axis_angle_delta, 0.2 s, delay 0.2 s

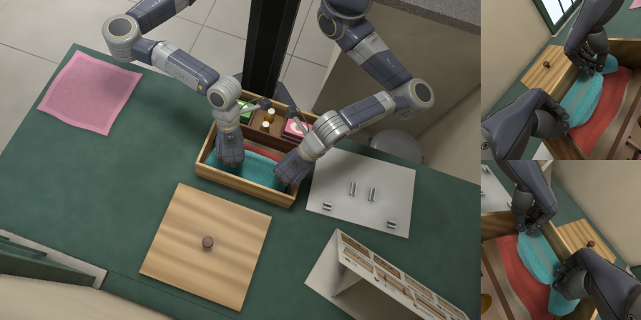R 488 60 97, -18 0 -98, 88 44 -16, 0, tips 17 37 125, 22 54 126, 3 52 126, -13 47 122, -28 49 109. L 488 203 98, -17 0 -99, -88 46 15, 0, tips 16 -37 125, 23 -52 126, 3 -50 125, -12 -47 121, -27 -49 109. Base. Camera 896 139 1130, -36 -6 -93, -32 94 7

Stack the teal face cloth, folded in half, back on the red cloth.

right position: -1.7 0.0 -0.1; rotation: 0.01 1.00 0.00 13.1; gripper: 0.0; thumb: 0.1 2.3 -1.0; index: -0.2 -1.4 -0.6; middle: 0.1 -0.7 -0.4; ring: 0.0 0.0 0.0; little: 0.0 0.0 0.0
left position: -1.6 0.0 -0.1; rotation: 0.03 1.00 0.00 13.0; thumb: 0.2 -2.5 -1.1; index: -0.3 1.6 -0.7; middle: 0.1 0.6 -0.4; ring: 0.0 0.0 0.0; little: 0.0 0.0 0.0
base: 0.0 0.0 0.0
